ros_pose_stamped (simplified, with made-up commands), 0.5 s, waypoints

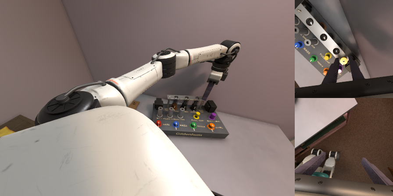R 330 -260 1093, 0 0 -100, 0 -100 0, 128. L 630 315 970, 0 -1 -100, 90 44 0, 33. Base. Head 62 40. Camera 110 75 1337, 36 68 -64, 88 -47 0
right_pose: {position: {x: 0.3299, y: -0.2603, z: 1.0925}, orientation: {x: 1.000, y: 0.000, z: 0.000, w: 0.000}}
right_gripper: {position: 0.1280}
left_pose: {position: {x: 0.6296, y: 0.3149, z: 0.9699}, orientation: {x: 0.530, y: 0.848, z: -0.002, w: 0.002}}
left_gripper: {position: 0.0334}
base: {forward: 0.0000, left: 0.0000, turn_left: 0.000}
head: {pan: 1.082, tilt: 0.697}

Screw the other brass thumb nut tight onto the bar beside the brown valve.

left_pose: {position: {x: 0.6296, y: 0.3148, z: 0.9814}, orientation: {x: 0.530, y: 0.848, z: -0.002, w: 0.002}}
left_gripper: {position: 0.0326}
